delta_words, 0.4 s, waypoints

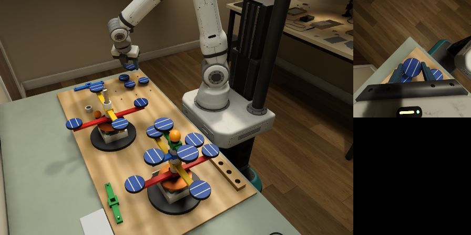R -210 588 1110, 8 91 40, 98 0 -19, 48. Camera 1508, 0 63 78, 100 0 0

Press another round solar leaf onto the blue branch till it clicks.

R left 51 up 14 near 19 ccw 26 close 9
